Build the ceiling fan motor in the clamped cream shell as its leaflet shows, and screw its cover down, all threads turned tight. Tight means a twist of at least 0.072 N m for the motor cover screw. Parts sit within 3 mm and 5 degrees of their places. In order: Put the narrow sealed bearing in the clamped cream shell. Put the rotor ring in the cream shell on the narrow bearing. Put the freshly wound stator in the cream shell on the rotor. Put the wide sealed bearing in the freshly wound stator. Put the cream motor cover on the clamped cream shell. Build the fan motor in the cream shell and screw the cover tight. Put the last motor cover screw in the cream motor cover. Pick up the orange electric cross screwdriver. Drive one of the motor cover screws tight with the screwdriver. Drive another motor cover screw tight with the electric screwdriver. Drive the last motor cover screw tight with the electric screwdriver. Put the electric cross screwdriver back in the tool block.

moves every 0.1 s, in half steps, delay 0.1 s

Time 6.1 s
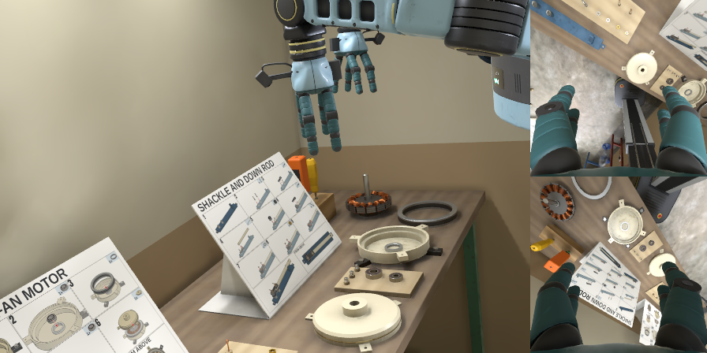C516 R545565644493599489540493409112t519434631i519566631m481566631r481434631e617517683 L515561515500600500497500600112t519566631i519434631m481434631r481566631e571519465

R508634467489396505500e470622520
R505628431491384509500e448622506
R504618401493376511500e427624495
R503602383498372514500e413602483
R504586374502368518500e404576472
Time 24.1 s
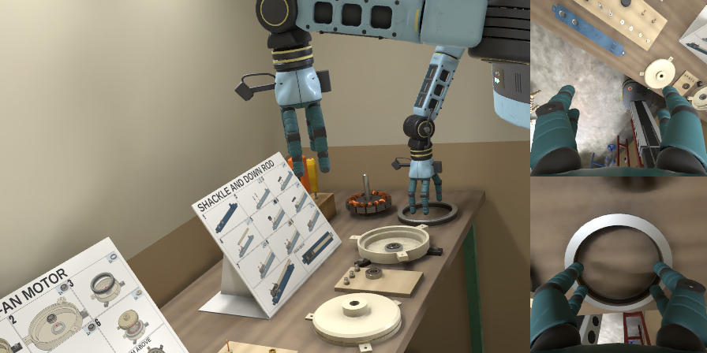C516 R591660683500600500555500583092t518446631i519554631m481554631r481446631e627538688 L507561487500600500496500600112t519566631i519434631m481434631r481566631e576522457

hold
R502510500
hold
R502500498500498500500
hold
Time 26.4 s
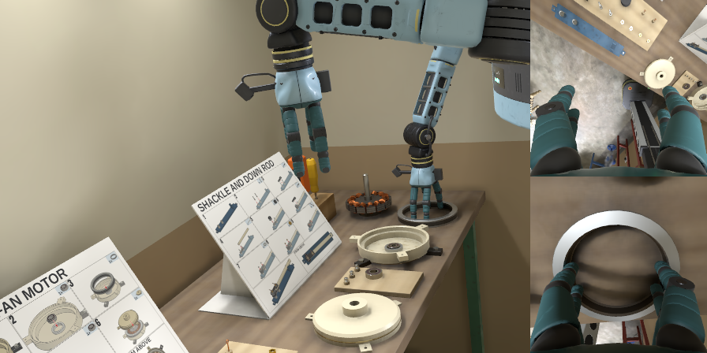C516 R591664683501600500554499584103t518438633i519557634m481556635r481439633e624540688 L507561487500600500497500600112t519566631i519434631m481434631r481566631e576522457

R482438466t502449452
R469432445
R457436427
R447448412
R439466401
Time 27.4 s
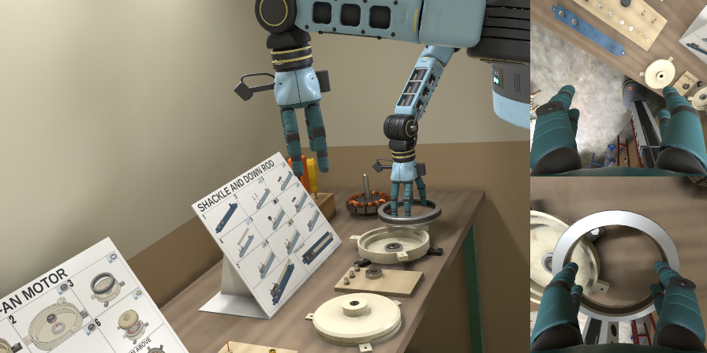C516 R573651656501600500555500584103t518438633i519556634m481556635r481438633e618543688 L507561487500600500497500600112t519566631i519434631m481434631r481566631e576522457

R436496389
R441498401
R454498419
R469498443e449520480
Rt504449452
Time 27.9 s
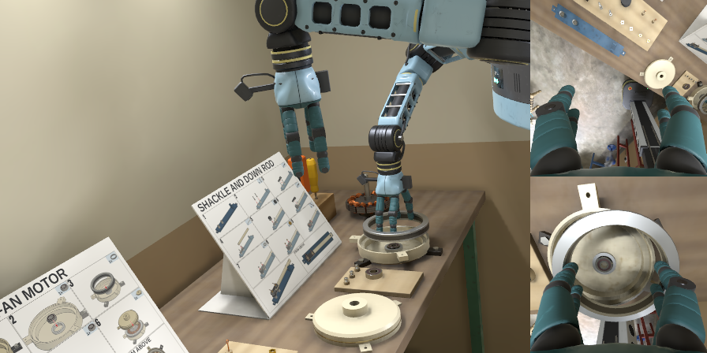C516 R560652636501600500555500584103t518438633i519556634m481556635r481438632e601554684 L507561487500600500497500600112t519566631i519434631m481434631r481566631e576522457

hold
hold
hold
hold
hold
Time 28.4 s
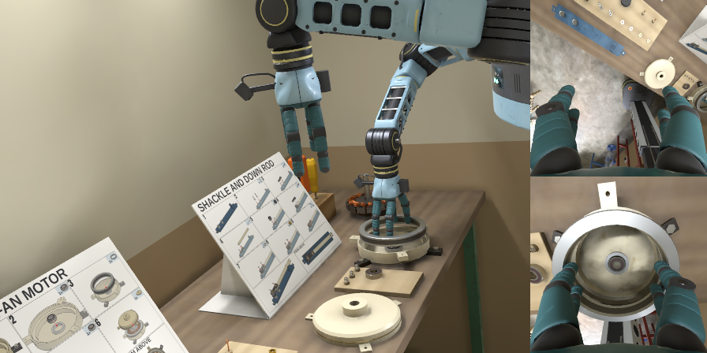C516 R558652632500600500554500584103t518438633i519556634m481556634r481438633e598555682 L507561487500600500496500600112t519566631i519434631m481434631r481566631e576522457

hold
Rt505449452
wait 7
Rt506449452
hold
hold
hold
R500504498
R500514498502500500500
R500520500
R502516500
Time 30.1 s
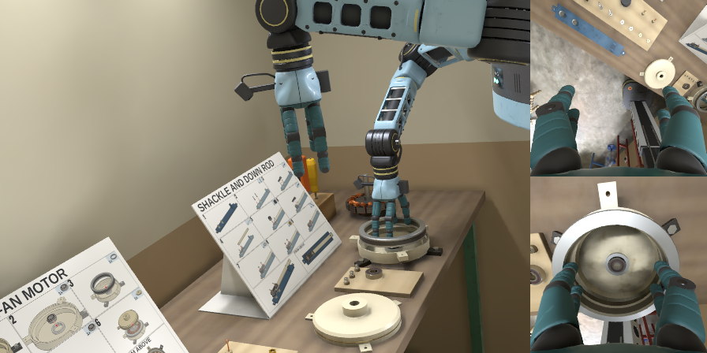C516 R557653632500600500554500584103t518438633i519556634m481556634r481438633e597556682 L507561487500600500496500600112t519566631i519434631m481434631r481566631e576522457

R502512500t507449452
R502510498
R502510498
R502510498
R502506500
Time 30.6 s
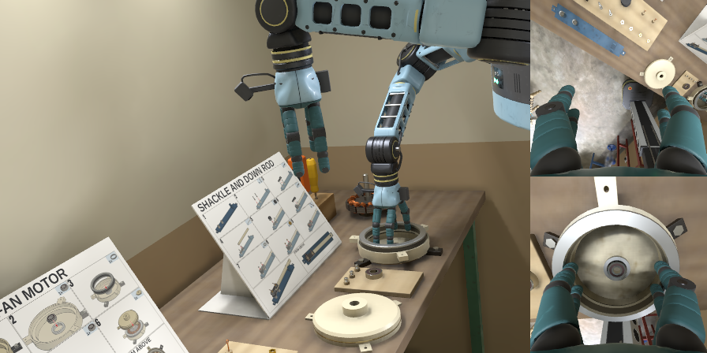C516 R557657632501600500554499584102t518438633i519556634m481556634r481438633e595558681 L507561487500600500497500600112t519566631i519434631m481434631r481566631e576522457

hold
hold
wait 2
Rt505466477i500541475m500541475r500465477
Rt501502497i500511495m500507495r500500497
Rt501506497i500506496m500506496r500505498
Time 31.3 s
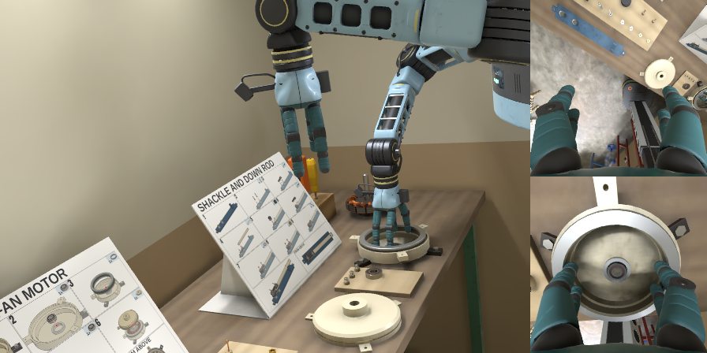C516 R557658632501600501554499584102t518438633i519556634m481556634r481438632e595558681 L507561487500600500496500600112t519566631i519434631m481434631r481566631e576522457

Rt501505499i500503497m500503497r500503499
Rt500505500i500500498m500498499r500505500
R504498501i500497499
Rt500512501i500486502m500485502r500517502
Rt500523501i500468502m500468501r500533501
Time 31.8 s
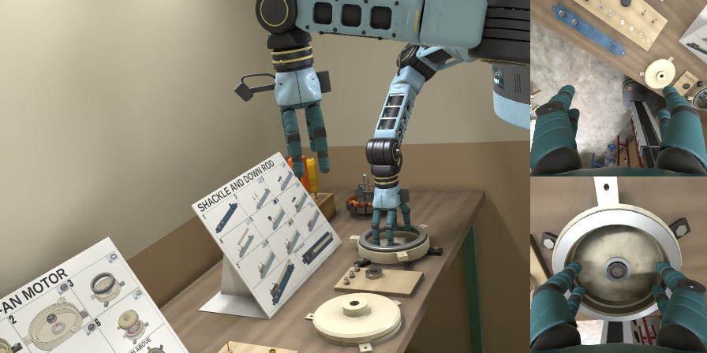C516 R557658632500600500554499584097t519444631i519557631m481556631r481443631e595558681 L507561486500600500496500600112t519566631i519434631m481434631r481566631e576522457

Rt500499500i500501500m500502500r500499500
Rt500491499i500509498
Rm500518498r500482498
hold
hold
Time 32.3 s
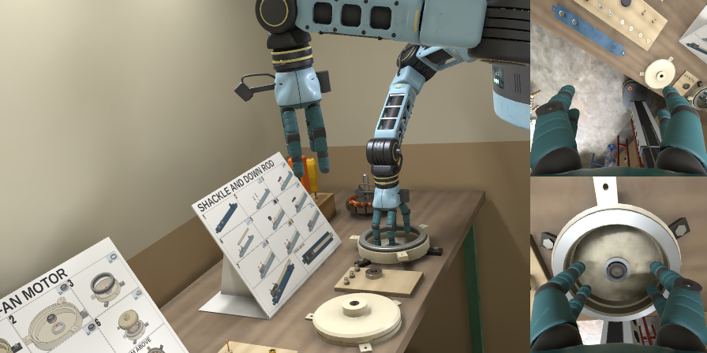C516 R557658632501600500554499584089t519447631i519552632m481552632r481449632e595558681 L507561487500600500497500600112t519566631i519434631m481434631r481566631e576522457

R502478500t500505500i500496500m500497500r500504500
R502456502t500512500i500488500m500489500r500512500
R500428512t500512500
R499408526t500512500i500489500m500490500r500511500
R498394545t500512500i500489500m500490500r500511500
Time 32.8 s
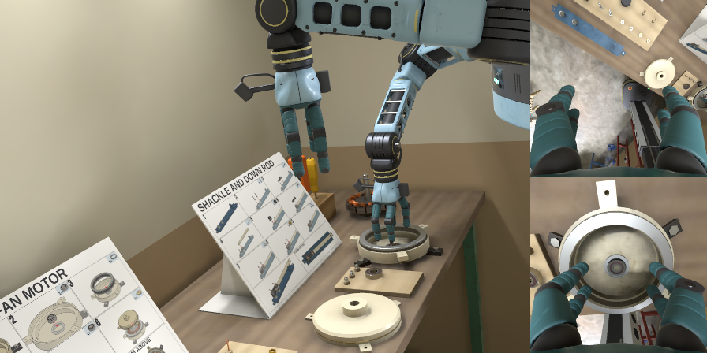C516 R557653633500600500554500584075t519455631i519546631m481547632r481454631e597556682 L507561487500600500496500600112t519566631i519434631m481434631r481566631e576522457

R499392555500500500500t500512500i500488500m500489500r500512500
R498408551t500505500i500489500m500489500r500511500
R497430541t500505500i500495500m500495500r500505500
R499458524i500496500m500495500r500504500
R500478512500500500500t500504499i500495499m500495499r500505499
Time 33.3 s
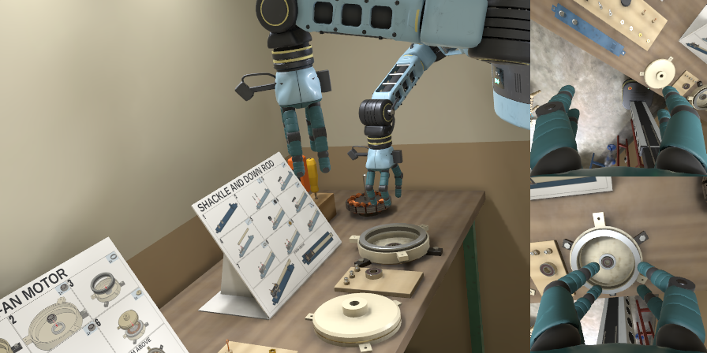C516 R557634641500600500554500584048t519468631i519532631m481534632r481468631e609546687 L508561487500600500496500600112t519566631i519434631m481434631r481566631e576522457

Rt500509498i500485497m500485497r500515497
Rt500499500i500499500m500498500r500501500
Rt500498500m500501500r500497500
Rt500495501r500493501
hold
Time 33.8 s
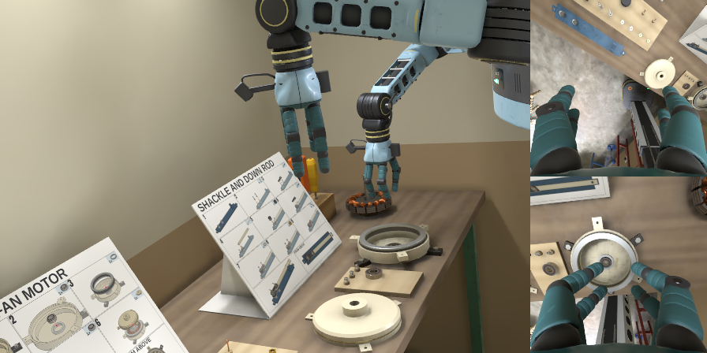C516 R556631643500600500554500584040t519471630i519527631m481528631r481473631e611545687 L507561487500600500497500600112t519566631i519434631m481434631r481566631e576522457

Ri500502500
R502500498498500500500
R499502492494498501500
R493508479486494504500
R485514460477490509500
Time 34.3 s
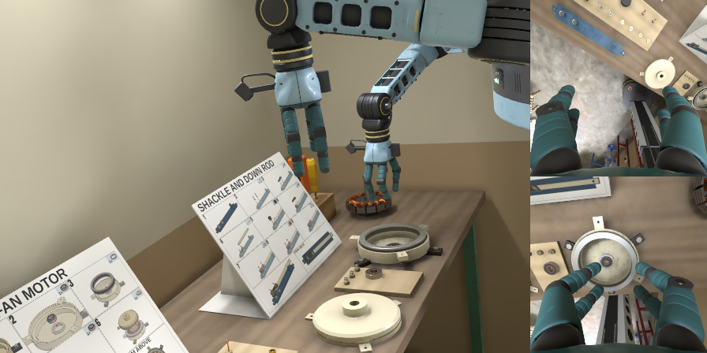C516 R556632642500600498554502584044t519470631i519530631m481530631r481470631e611545687 L507561487500600500496500600112t519566631i519434631m481434631r481566631e576522457

R476518440467486512500
R466518422456484520500
R454516407447484529500
R441510399440486538500
R428500396436490548500
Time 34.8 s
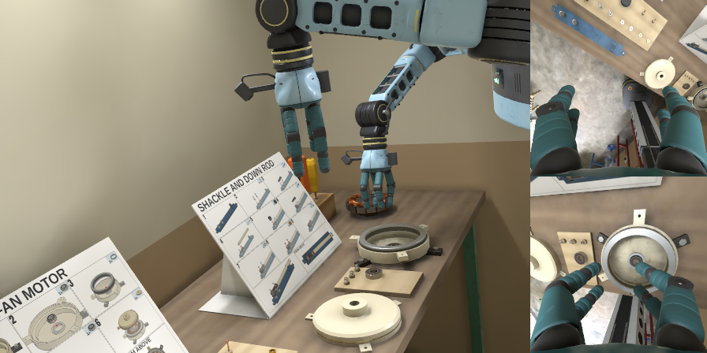C516 R548635626487594469542534584045t519470631i519530631m481530631r481470631e607548686 L507561487500600500497500600112t519566631i519434631m481434631r481566631e576522457

R412490406435498561500
R396480426441508572500e487536492
R384472456448522581500e489544489
R378468495461536590500e493548489
R378468542475554592500e494550487
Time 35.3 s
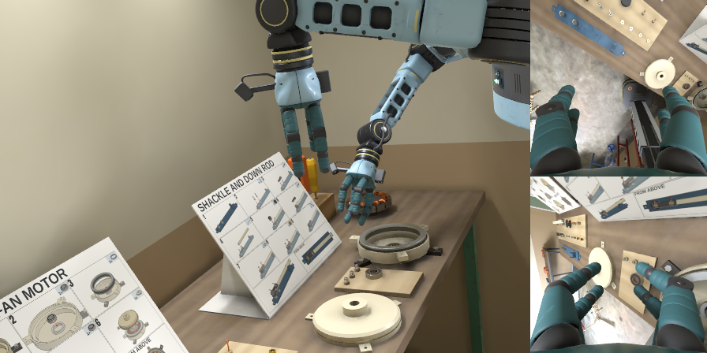C516 R529632612453565440521574564045t519470631i519530631m481530631r481470631e605553685 L507561487500600500496500600112t519566631i519434631m481434631r481566631e576522457

R390474588493570592500e498552486
R410482630511582585500e502556484
R436490663530596579500e505566479
R466492682549606566500e511574474
R502498693565618550500e520584469
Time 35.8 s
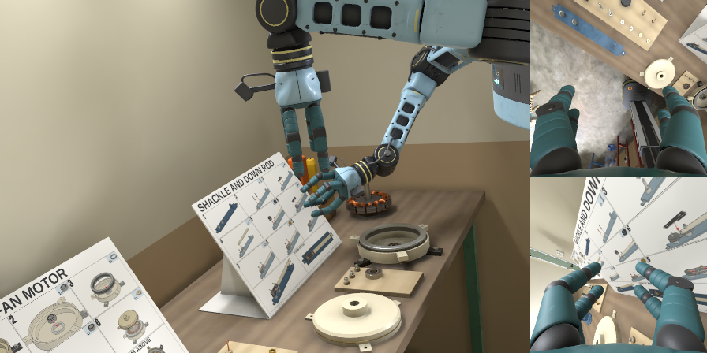C516 R508626633405522476503580560045t519470631i519530631m481530631r481470631e604562682 L507561487500600500496500600112t519566631i519434631m481434631r481566631e576522457

R547510700576628527500e532590464
R596526700579634500500e543590460
R641540690573634475500e552582461
R673546670565626458500e558572463
R687546642554616447500e558560464
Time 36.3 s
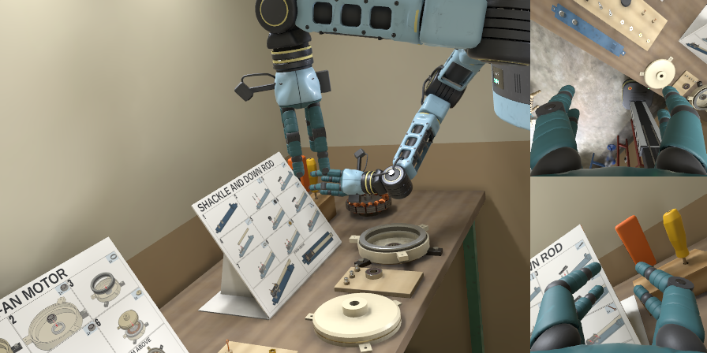C516 R521629672420503559554546571045t519469631i519530631m481530631r481470631e611577677 L507561487500600500496500600112t519566631i519434631m481434631r481566631e576522457

R683540610543600444500e552548467
R661532579532584448500e543538472
R628522553523564459500e533528478
R584512530515542472500e520520483
R548504514
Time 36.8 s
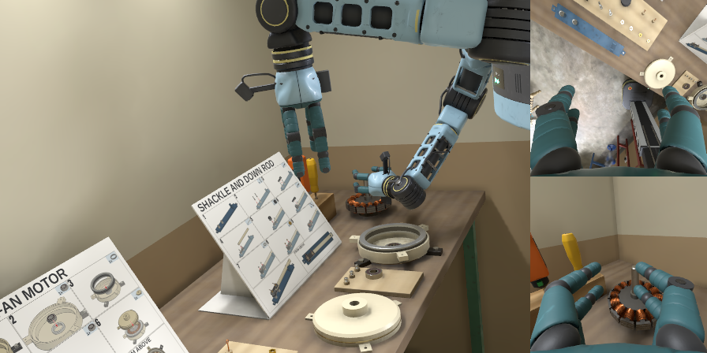C516 R553636692467502594594505533045t519469631i519530631m481530631r481470631e621586672 L507561487500600500496500600112t519566631i519434631m481434631r481566631e576522457

R521500505503512494500
hold
hold
hold
R502512500
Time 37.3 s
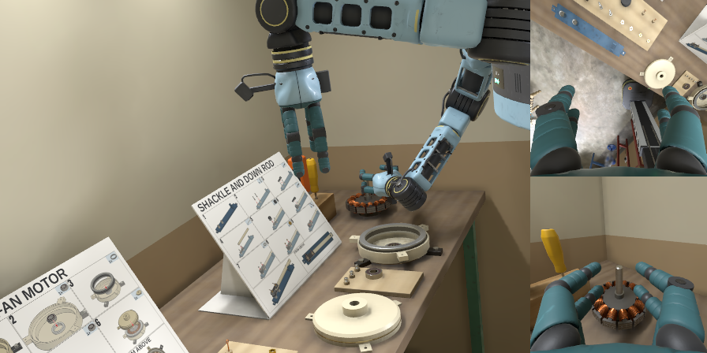C516 R557636693475502597597500525045t519469631i519530631m481530631r481470631e622587671 L507561487500600500497500600112t519566631i519434631m481434631r481566631e576522457

R502524502
R498536516
R494540531
R491534537
R492526535
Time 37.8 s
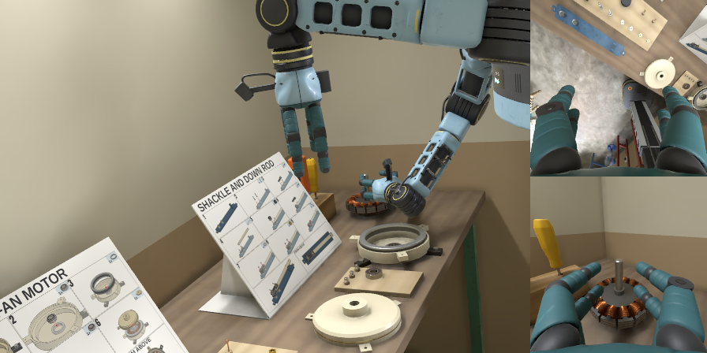C516 R557642696475501597597500525045t519469631i519530631m481530631r481470631e621589668 L507561487500600500496500600112t519566631i519434631m481434631r481566631e576522457

R497514525
R500506512
hold
hold
hold
hold
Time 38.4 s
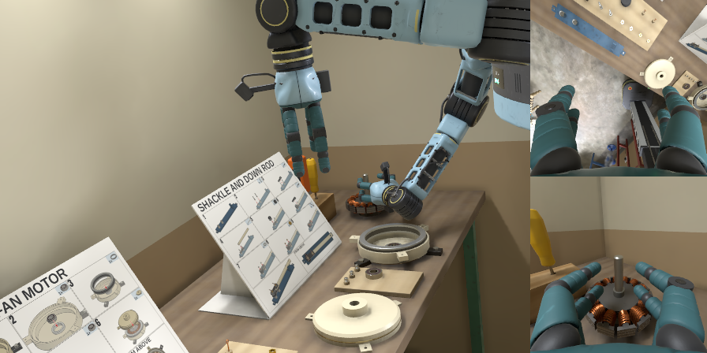C516 R556645700475502597597500525045t519469631i519530631m481530631r481470631e620590668 L507561487500600500496500600112t519566631i519434631m481434631r481566631e576522457

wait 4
R498504514t500505500i500495500m500495500r500505500
R494508529
R491510541498500500500t500505500i500495500r500505500
R489508544t500505500i500495500m500495500r500505500
R492504535t500505500i500495500m500495500r500505500
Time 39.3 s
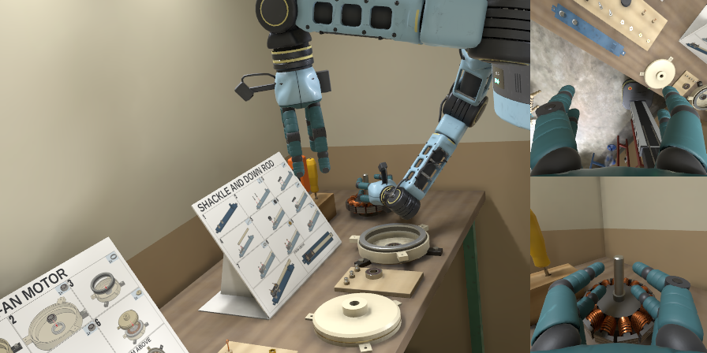C516 R555646704475502597597500525035t519474631i519526631m481525631r481474631e619590668 L507561487500600500497500600112t519566631i519434631m481434631r481566631e576522457

R495502525t500507498i500489497m500490497r500511497
Rt500502500i500498500m500498500r500502500
Rt500509498i500486496m500487496r500514496
Rt500499501i500503501m500502501r500497501
Rt500498501i500503501
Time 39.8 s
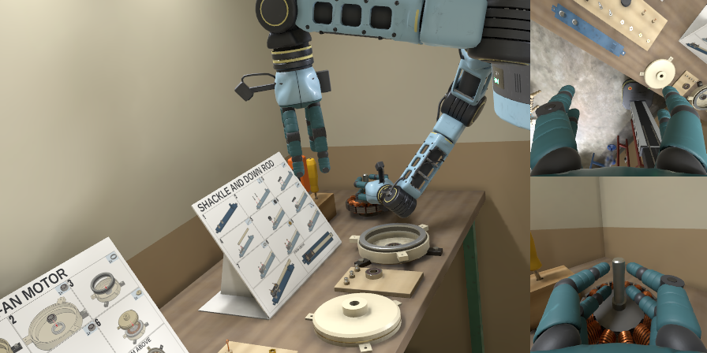C516 R553647708475502597597500525016t519483630i519515629m481516629r481485629e618589668 L507561487500600500496500600112t519566631i519434631m481434631r481566631e576522457

Ri500507502m500507502r500493502
Ri500504501m500504501
Rt500505500i500496501m500497501r500504501
Ri500495500
R502498502t500505500i500495500r500505500
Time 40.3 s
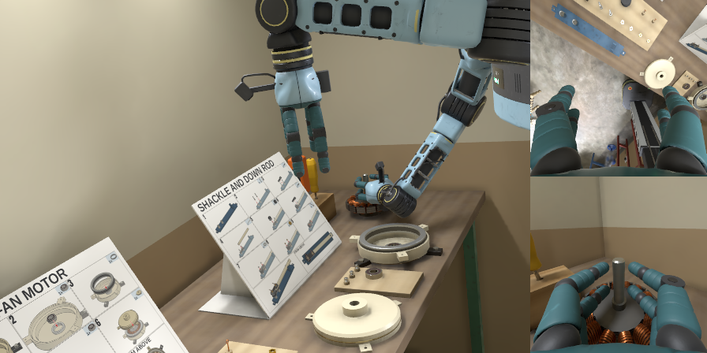C516 R553647708475503597597500525022t519482631i519519631m481520631r481481631e618589668 L507561487500600500496500600112t519566631i519434631m481434631r481566631e576522457

Rt500505500i500494500m500495500r500506500
Rt500505500i500495500m500495500r500506500
Rt499500500i500495500m500495500r500506500
Rt500506498i500491497m500492497r500508497
Rt500516492i500475487m500476488r500524487
Rt500526485i500463475m500464476r500537475
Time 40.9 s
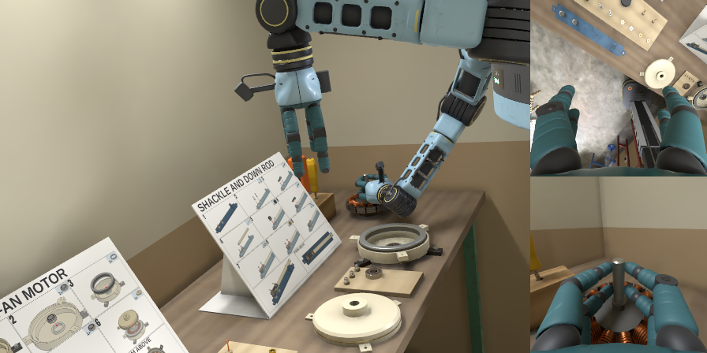C516 R553646709475502597597500525012t518486631i519514632m481514631r481486632e618589668 L507561486500600500496500600112t519566631i519434631m481434631r481566631e576522457

Rt500528483i500460471m500461472r500540471
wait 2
R504498498
R504494498t500526485
R504490498
R504484498
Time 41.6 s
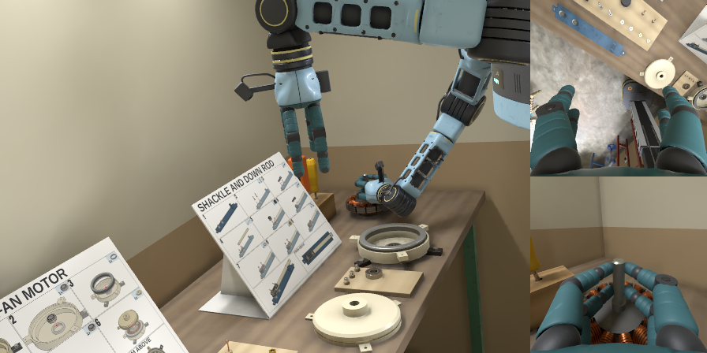C516 R553646709475503597597500525009t519488630i519513631m481513631r481487631e619589669 L507561487500600500496500600112t519566631i519434631m481434631r481566631e576522457

R504476498
R502466498
R502464498
hold
R503476494
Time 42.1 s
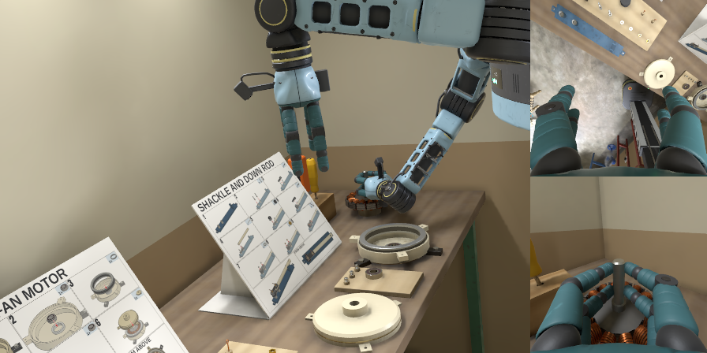C516 R553643709475503597597500525009t518488630i519513631m481513631r481488631e620587670 L507561487500600500497500600112t519566631i519434631m481434631r481566631e576522457

hold
hold
R502488498
R503486496
R504476487502496500500
R505464475502492500500
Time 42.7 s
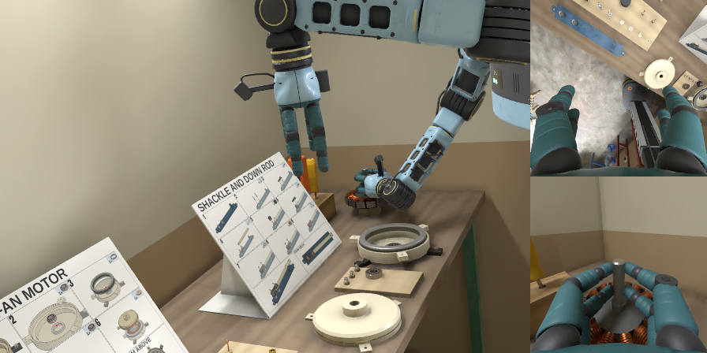C516 R553642709475503597597500525009t518488630i519513631m481513631r481488631e620586671 L507561487500600500497500600112t519566631i519434631m481434631r481566631e576522457

R507456447502484502500
R510452418502478502500
R515456391500470502500
R517464375500466502500
R518470367500462502500
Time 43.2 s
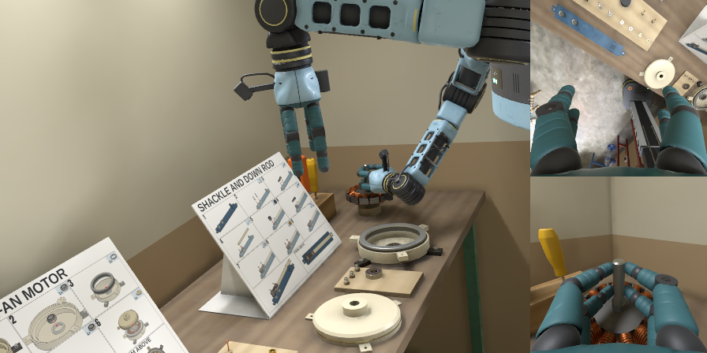C516 R554636698464503593593500536009t518488630i519513631m481513631r481488631e623582675 L507561487500600500496500600112t519566631i519434631m481434631r481566631e576522457

R515476365502462502500
R515482365502460502500
R515486365502460502500
R515490363500460502500
R515492361500460502500
